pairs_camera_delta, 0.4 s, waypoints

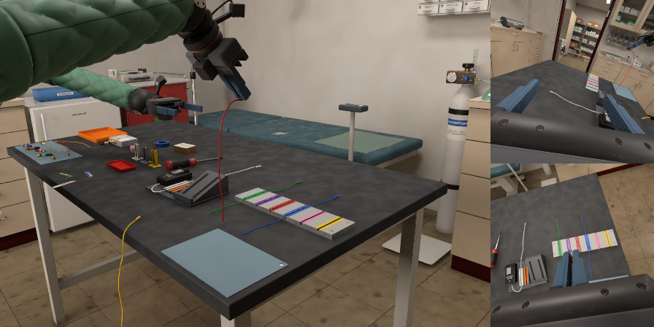R -7 -141 822, 50 59 63, 67 20 -71, 4. L -187 -170 1321, 82 21 -53, -57 21 -80, 110. Camera 391, -3 -96 -29

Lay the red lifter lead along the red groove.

R: position x=+4 y=-2 z=-4 rotation rx=+0.0 ry=+1.6 rz=+0.0 grip=-4 | L: position x=+0 y=+0 z=+0 rotation rx=+0.1 ry=+0.0 rz=-0.1
